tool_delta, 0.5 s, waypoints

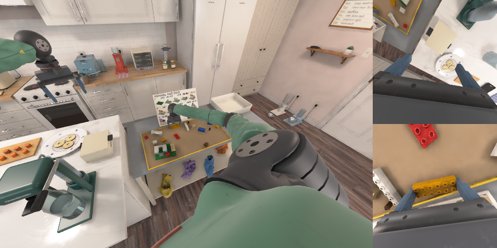R -106 822 834, 0 100 0, -97 0 -24, 95. L -561 314 533, 0 100 0, -71 0 -70, 110. Camera 847, 0 69 73, 100 0 0

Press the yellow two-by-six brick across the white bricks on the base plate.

R547534431500499500490 L500500500
